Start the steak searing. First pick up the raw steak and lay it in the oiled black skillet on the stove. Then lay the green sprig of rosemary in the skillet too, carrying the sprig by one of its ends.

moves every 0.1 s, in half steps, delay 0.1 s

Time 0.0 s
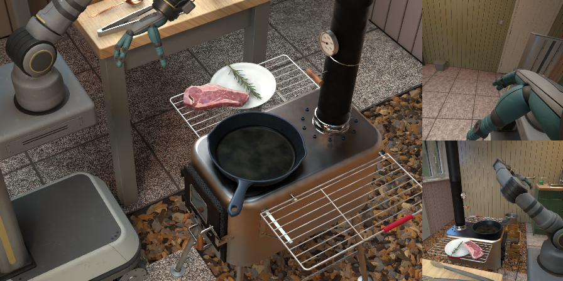C546 R467748555499582443401491489081t513490603i518589604m503590605e435740631

hold
Rt500499500i500502500
Rt500493497i500508496m500505498
Rt499487493i500515491m500512493
Rt500483489i500518488m500516490
Rt499485489i500516489m500516488
Rt499490491i500512490m500511491
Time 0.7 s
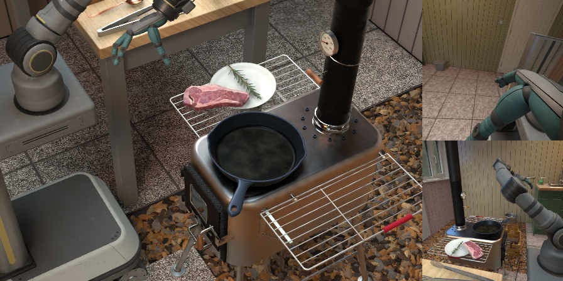C546 R467748555499582443401491489081t512478598i518599599m503599600e435740631

Ri500509492
Ri500506494
Rt501500499i500504495
Rt502500500i500503496
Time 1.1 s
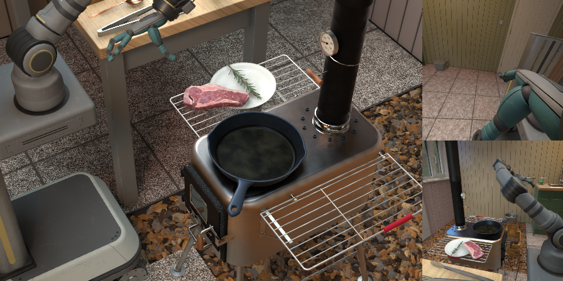C546 R467748555499582443401491489081t511469589i517609593m503610591e435740631

Ri501503496
R502502501502498501500i501503496
R503504503506494502500i501502496
R504506506510490507500
R504508510514486508500i500501497
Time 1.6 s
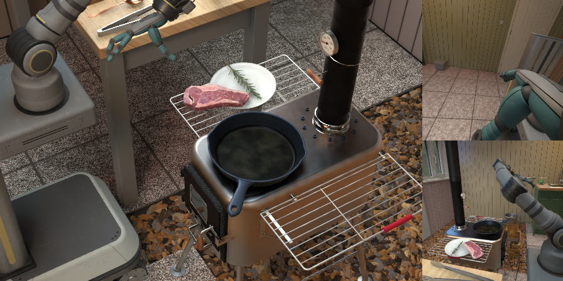C546 R467748555499583444401491488081t513469589i518611591m503610591e434740631

R505512513519482512500i500499500
R508518517524478515500
R511522520530472517500
R513528525535468519500
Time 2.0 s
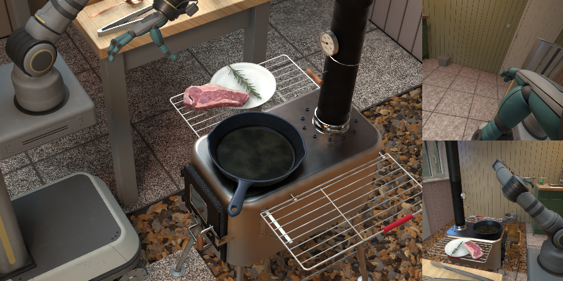C546 R468750557499588452403486478081t513469589i518611589m503610591e433738631

R516530529540462524500
R517534531544458525500
R518536534549450528500
R518540534552446526500
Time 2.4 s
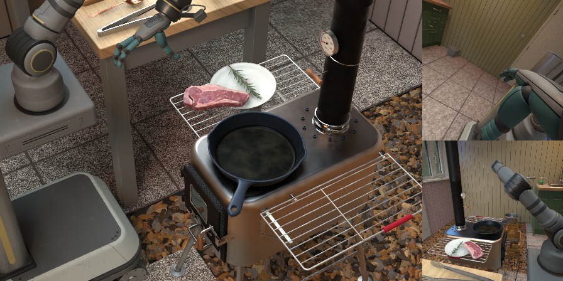C546 R470755562495595470412482457081t513469589i518610590m503610591e431736631

R519540536554440525500
R520542535555438524500
R521542537555436524500
R521544537554434521500
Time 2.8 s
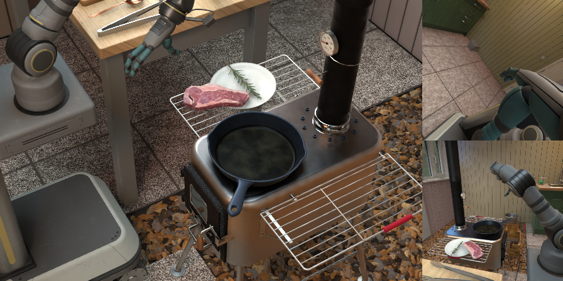C546 R473762568486599496433488427081t513469589i518610590m503610591e428732629

R522544540551432518500
R523546543550430515500
R523546543549430512500
R523546543549430512500
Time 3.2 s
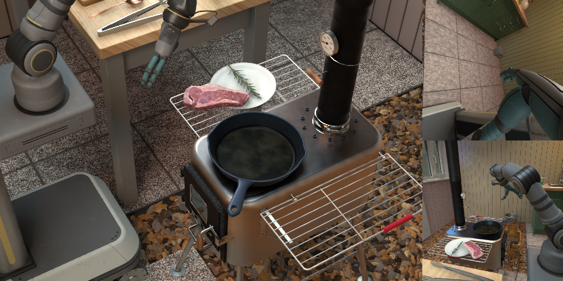C546 R476769575472595517465507407081t513469589i518610590m503610591e425729626

R523546543548428510500
R522546544547426507500
R522546546546426504500
R522546546543426501500
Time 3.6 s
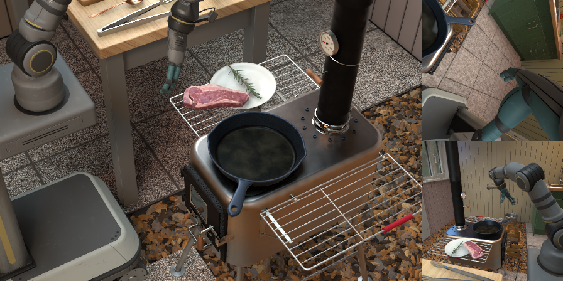C546 R479776583457586528502532405081t513469589i518610590m503610591e423727623

R522546544542424498500
R522546546541424496500
R522546546541422496500
R521544548540422493500
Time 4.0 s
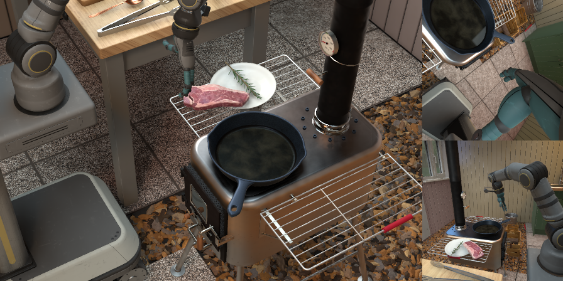C546 R482784590445579527539553424081t513469589i518610590m503610591e421725620

R519544547537422490500
R519544547536422487500
R519544547535422484500
R519544547534422482500
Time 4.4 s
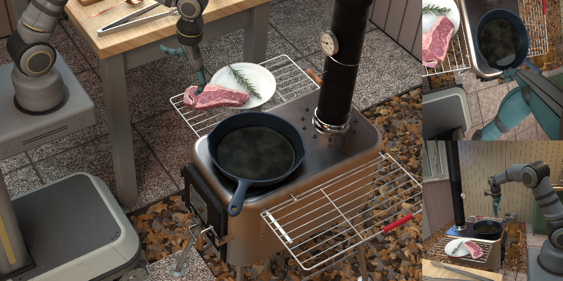C546 R485791597439577518567563461081t513469589i518610590m503610591e420725617

R516544548533422479500
R516544548532422477500
R516542548528422475500
R517542546527422472500
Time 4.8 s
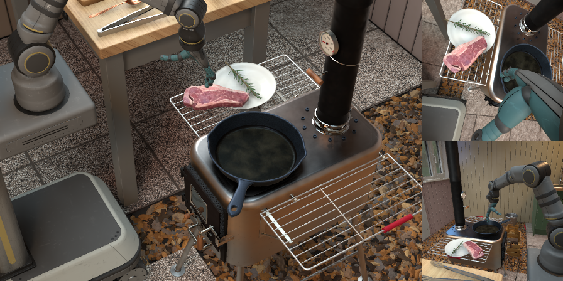C546 R488798605442581506581558505081t513469589i518610590m503610591e420724615

R514542548526422470500
R514542548527422468500
R513542547523422466500
R513542545522424464500
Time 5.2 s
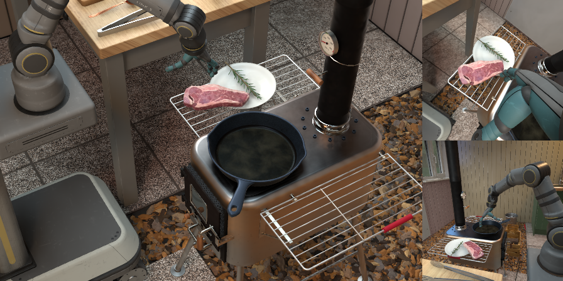C546 R491805612455589496577541548081t513469589i518610590m503610591e421725613

R512542542519424460500
R512540542520426458500
R511540541518426458500e518510494
R511540540516430457500
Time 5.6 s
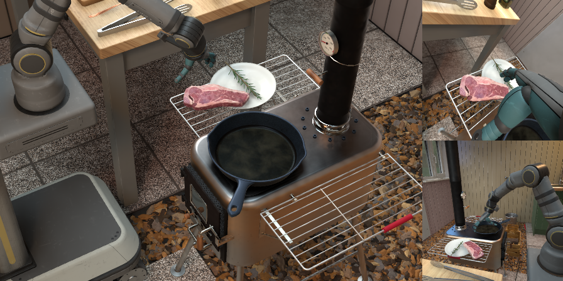C546 R493812619478597492556519581081t513469589i518610590m503610591e424726611

R509540539512436457500
R511538535509442458500
R510534533508450460500
R509532530508454466500
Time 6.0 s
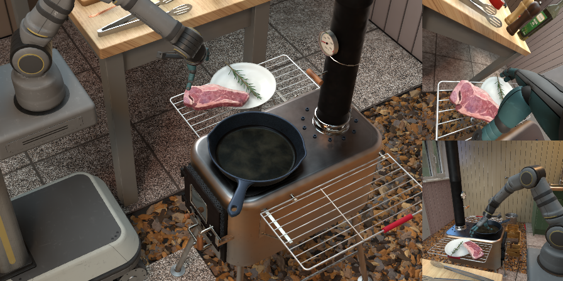C546 R496819626503600496525503597081t513469589i518610590m503610591e427727610

R507528525508462471500
R507522520506468476500
R504518515504474480500
R503512512503480484500
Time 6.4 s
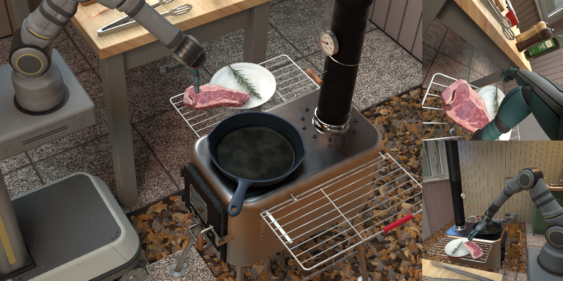C546 R498824630521598503502496600081t513469589i518610590m503610591e430729609

R503510508503486488500
hold
R501502503502496496500
hold
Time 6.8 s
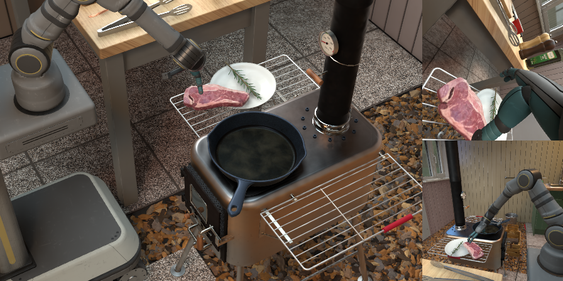C546 R499825632528596507493495600081t513469589i518610590m503610591e431730608

R500500500500498500500
hold
hold
R503510503t500502502i500496503m500498502
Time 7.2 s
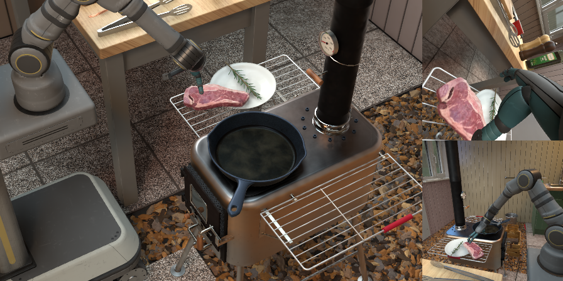C546 R499825632528596507491495599081t513469589i518610590m503610591e431731608

R504524506t500507506i500491507m500492506
R508550512t500511509i500493505m500489509
R512572518i500494504m500495504
R514584519i500495503m500495503
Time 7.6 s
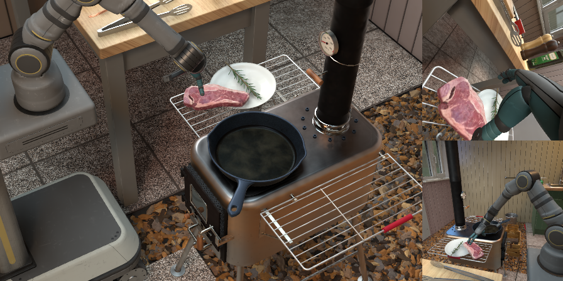C546 R499829633528596507491495599081t513474594i518604595m503604596e433732608

R514586519502498501500t500499500i500497502m500500499
R510574513t500502500i500493503m500496501
R507562509t500498498i500499501m500498502
R504546506t500502501m500501500
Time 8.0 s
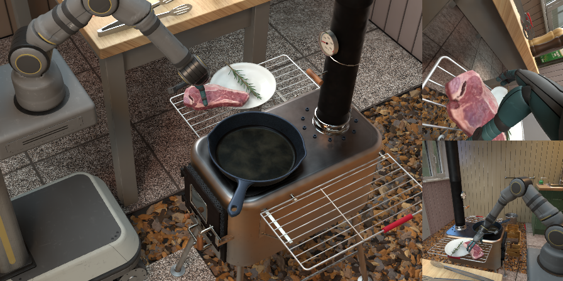C546 R501842636528596508491494599081t513479598i518599598m503601598e441740608

R504536502t500507503i500496502m500498501
R502524501t499500500i500499501m500498501
R500514500t500505503i500494504m500492505
R500506500t500508504i500491505m500490506
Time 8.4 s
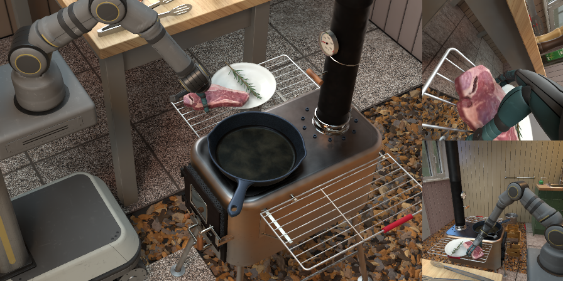C546 R502849636528596508490494599081t513483599i518595600m503599599e444745608

R500502500i500489505m500489505
Rt500507503i500487503m500489502
Rt500508502m500489500
Rt500509502i500490501m500488500
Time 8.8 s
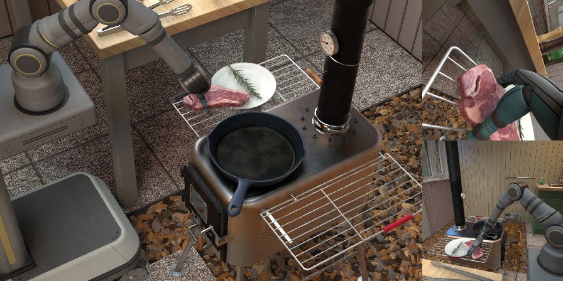C546 R502850637528596508490494599081t513489603i518587605m503587605e445745607

Rt500509501i500488500m500487500
Rt500502500i500486500m500488500
Rt500509502i500495501m500498500
Rt500522502i499490501m500496500
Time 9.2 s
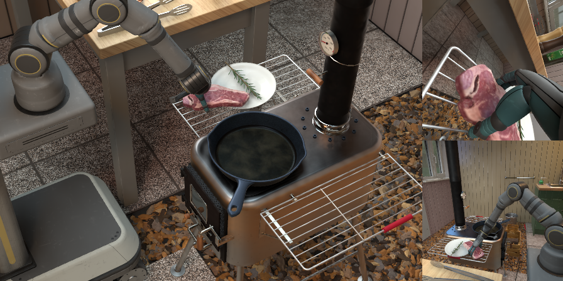C546 R502850637528596508490494599069t513494604i518576605m504574605e445745608

Rt501534500i499484500m500493499
Rt501534498i499480499m500490499
hold
Rt501524494i500483497m500490498
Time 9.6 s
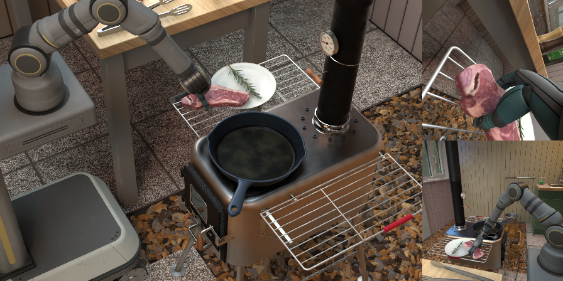C546 R502850636528596508490494599048t513510605i517570606m504570605e445745607

Rt502523493i500481496m500488498
Rt501515496i500486497m500489499
Rt500505499i500492499m500493500
R500496500t499500501i500497500m500496500
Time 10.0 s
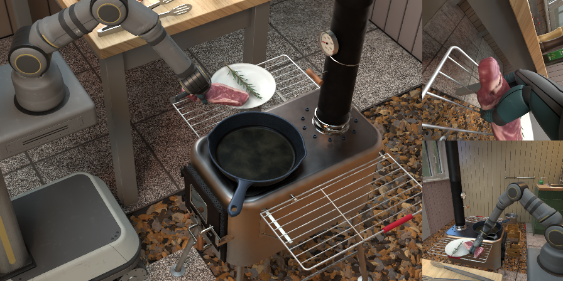C546 R502850637528596508490494599020t514526602i518557604m504560604e445745607

Rt499498501i500498501m500497501
R500496500t499499501i500498501m500498501
Rt500500501i500498500
Rt500501500i500497500
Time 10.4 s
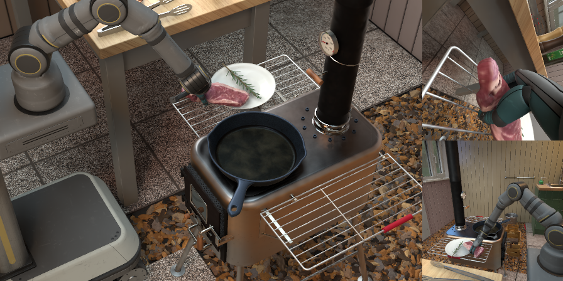C546 R502850637528596508490494599028t513519604i518560605m504559605e445745608

Ri500497500
Rt500503500
R500492500i500497500
R500482500t500504500m500498500
R500468500
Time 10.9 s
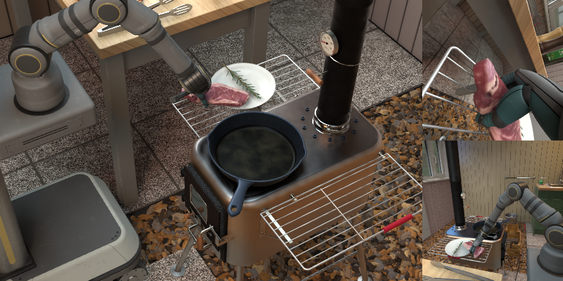C546 R502849637528596508490494599035t513513605i518562606m504559606e445745608

R503454499
R507436499
R512416498t500505500i500497499
R514400497
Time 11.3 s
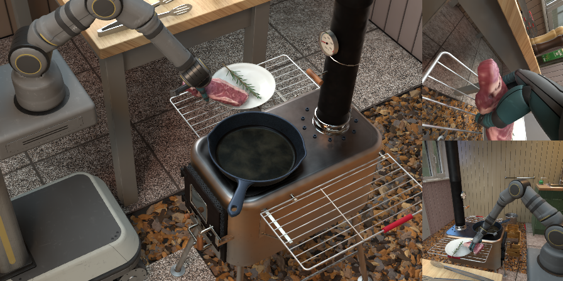C546 R502842636528596508490494599036t513513605i518562606m504560606e442741608

R518390499
R519388497
R520388498
R519402497
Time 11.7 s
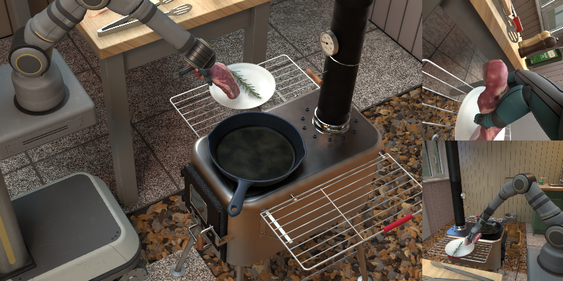C546 R505825636528596508490494599037t514512605i518562605m504560606e436735609

R513424499e478482510
R509452499
R504474500
hold
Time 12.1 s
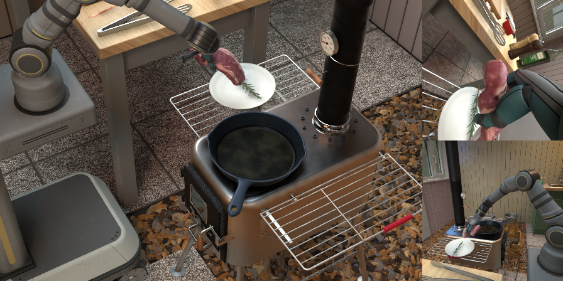C546 R507813636528596508490494599037t514512605i518562605m504560606e432731610

hold
hold
hold
hold
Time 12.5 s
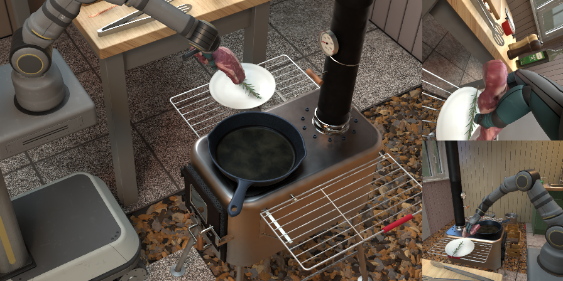C546 R507813636528596508490494599037t514512605i518562605m504560606e432731610

R500500500
R500502500
hold
hold
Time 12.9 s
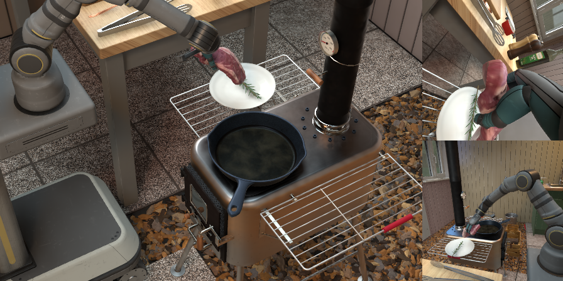C546 R507813636528596508490494599037t514512605i518562605m504560606e432731610

hold
hold
hold
hold
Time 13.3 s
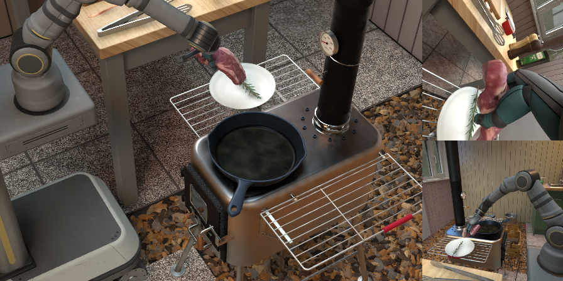C546 R507813636528596508490494599037t514512605i518562605m504560606e432731610

hold
R506496487501504498500
R514494473499508497500
R528490445499516497500
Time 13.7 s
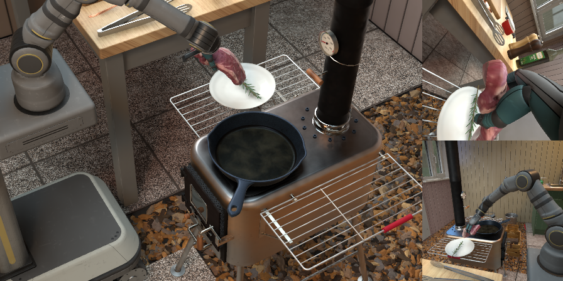C546 R508813635528596508491494599037t514512605i518562605m504560606e432731610

R543490420499524497500
R557490396499530497500
R566494382500534496500
R570498376498536495500
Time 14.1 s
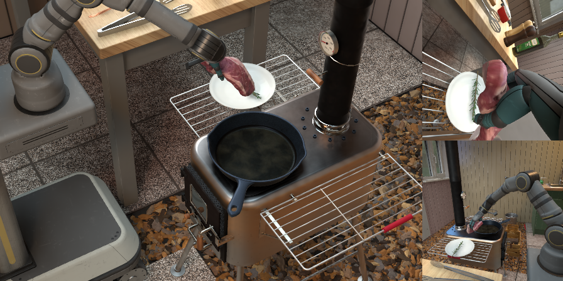C546 R515812623530595504504495600037t514512605i518562605m504560606e433732607

R573502375498538495500
R574504373498538495500
R575506375498538495500
R573514375499538493500
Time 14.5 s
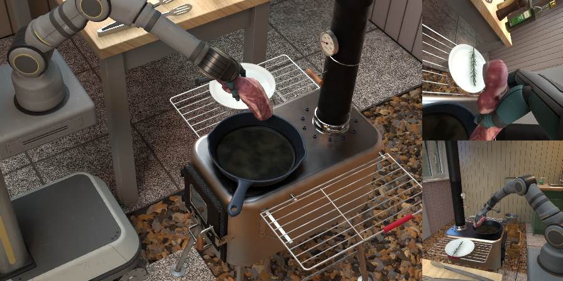C546 R526812602532595497524495597037t514512605i518562605m504560606e439738601

R567528383498536495500
R548558412500528496500
R527586446499518497500
R506600481e522544490
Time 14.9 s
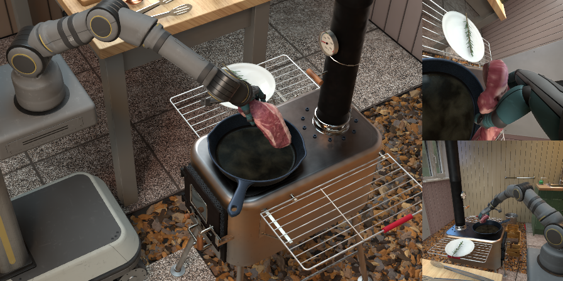C546 R536818584533594491541495591037t514512605i518562605m504560606e445748594

R490596502499504497500
R482588512
R480578516
R482564512
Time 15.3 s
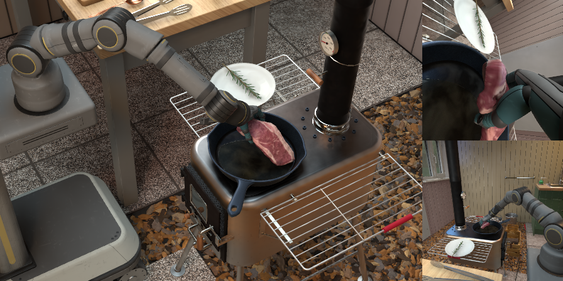C546 R535834584533594490544494590037t514512605i518562605m504560606e448754593

R487546510t499505500m499498499
R491528507t499497500i500505501m499507500
R496514505t499483499i500521500m499523500
Rt499475496i499530496m500528498
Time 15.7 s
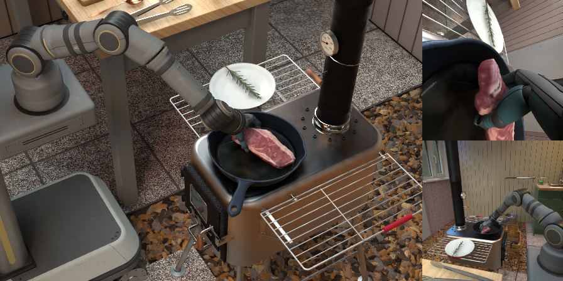C546 R533842585533594489544494590045t513508605i518567606m503564606e449756592

Rt500479495i499525494m500529495
R500498500t500484494i499517493m501522493
Rt500494497i500506497m500510496
R500500500t500499499i500501500m500502499
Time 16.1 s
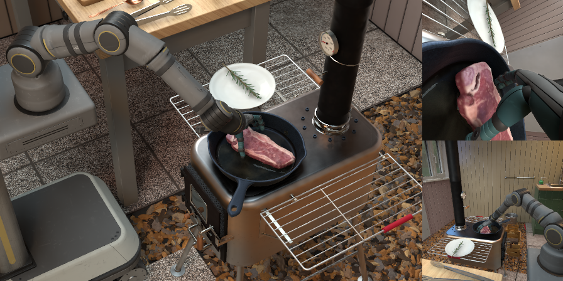C546 R533842585534594489544494590081t513483600i518597600m503597602e449756592

Rt500502501i500497502m500497502
Rm500498501
hold
hold
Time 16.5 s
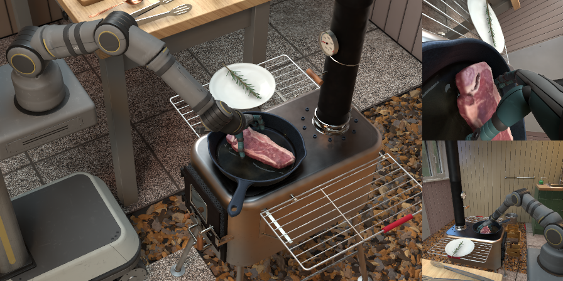C546 R533842585533594489544494590081t513484600i518595601m503595602e449756592

R500488500
R500476500
R500456500500502500500
R500438504500506500500t500501500i500496502m500498501
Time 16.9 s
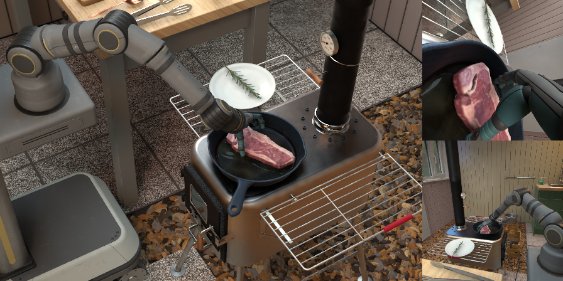C546 R533840585534594489544494590081t513484600i518594601m503595602e448755592

R501418513499514502500t500507503i500491504m500492503
R501408529499522502500t500510504i500487503m500488503
R504422562501528503500i500488502m500489502
R509446597501530503500t500508502i500491500m500490501
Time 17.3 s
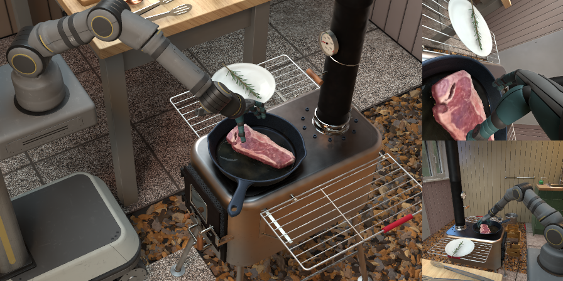C546 R533828587532594487551495586081t513490603i517584605m503587605e445748595

R509474626501530503500t500506501i500490500m500489500
R510492635499530502500t500505500i500487500m500487500
R508502638500528500500t500505500i500487500m500488500e488484580
R510508639500528500500t500509500i500495500m500488500
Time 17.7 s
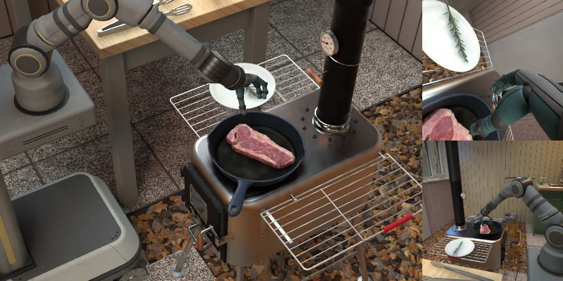C546 R535823606528594482565495576061t513498604i517570605m504573605e441740605

R508516638499528502500t500513500i500495500m500495500
R510524635499528502500t500512500m500495500
R508532623500528500500t500503500i500499500m500499500
R508536608500526500500t500505500i500494500m500495500
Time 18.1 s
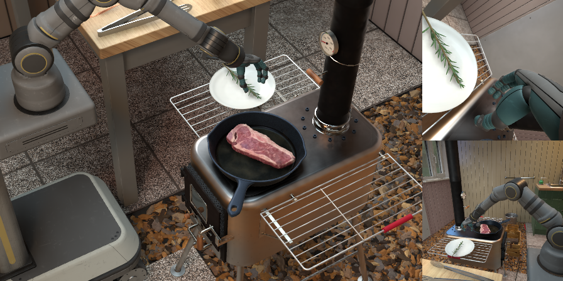C546 R536826628524594478576496565042t513510604i517564605m504565605e440741619

R507532581500522500500t500501500i500499500m500499500
R506524557500514500500t500505500
R504512532t500506500i500498500m500499500
Rt501515498i500491499m500495499
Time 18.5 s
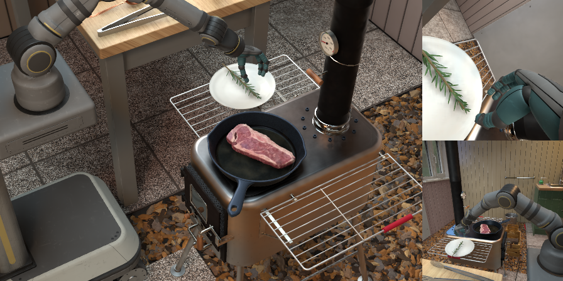C546 R537831641521595475583497556037t513513605i517562605m504563605e440747633

Rt500502500i501500500m500499500
Ri500504500m500502500
Rt499494501
Ri500503500
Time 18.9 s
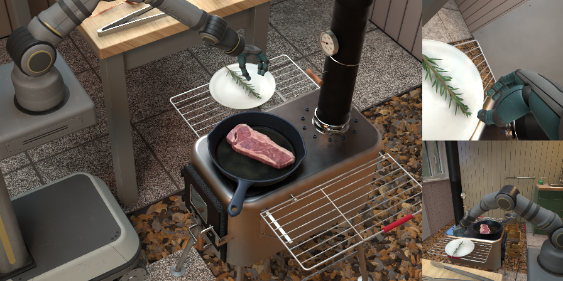C546 R537832642521595475583496556031t513518604i518561605m504562605e440748634

hold
hold
hold
R501498498
